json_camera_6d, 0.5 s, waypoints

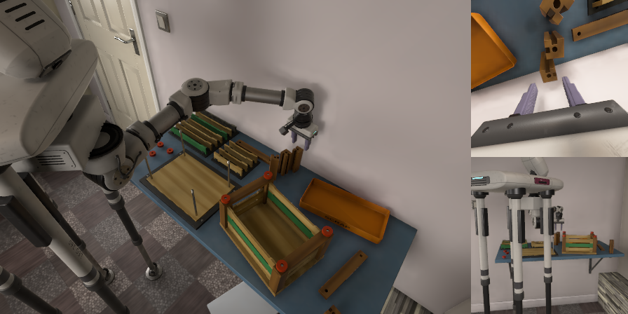R 260 -54 1095, 14 60 79, -69 -51 51, 50. Base. Camera 873, 1 -71 -70
{"arm": {"position": [0.260, -0.054, 1.095], "rotation": [-0.711, 0.614, -0.343, -0.690, -0.515, 0.510], "gripper": 0.050}, "base": [0.000, 0.000, 0.000]}

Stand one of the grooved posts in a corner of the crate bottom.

{"arm": {"position": [0.256, -0.011, 1.136], "rotation": [-0.709, 0.620, -0.337, -0.689, -0.508, 0.516], "gripper": 0.050}, "base": [0.000, 0.000, 0.000]}
